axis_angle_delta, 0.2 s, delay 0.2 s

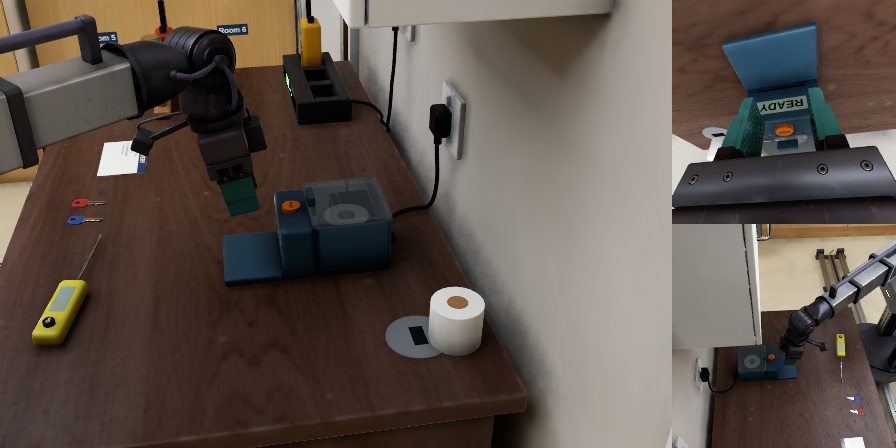R 598 382 99, 19 0 -98, 1 100 0, 46. Camera 585 -468 564, 13 84 -52, 99 -16 -1

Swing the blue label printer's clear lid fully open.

position: 8.2 -1.0 0.5; rotation: -0.01 -1.00 0.03 6.8
